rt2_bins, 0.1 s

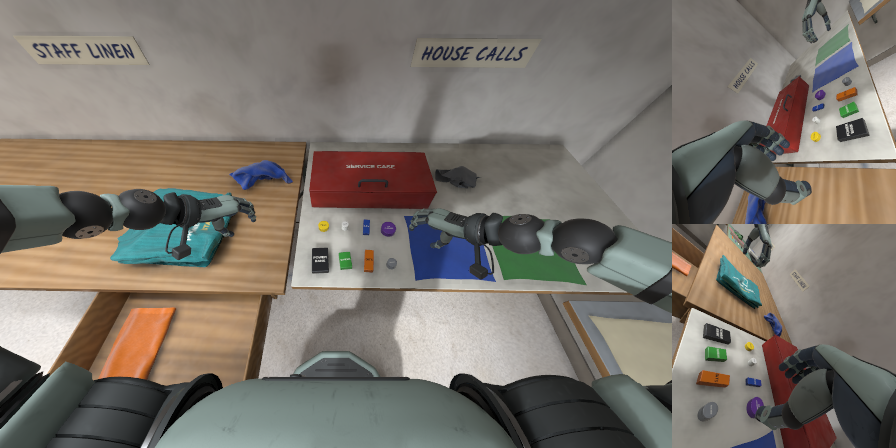R 426 -219 1033, 18 19 -96, 66 70 26, 52, tips 12 7 104, 18 72 105, 3 72 105, -11 73 102. L 442 233 1054, 12 -13 -98, -64 74 -18, 48, tips 12 -9 104, 18 -69 105, 3 -69 105, -11 -71 102. Base. Head 0 55. Camera 121 0 1518, 57 0 -82, 0 -100 0

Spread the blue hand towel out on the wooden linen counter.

0 129 128 128 128 128 128 89 128 128 128 128 128 128 128 128 128 128 128 128 129 128 128 128 129 128 102 128 128 128 128 128 128 128 128 128 128 128 128 145 127 128 128 128
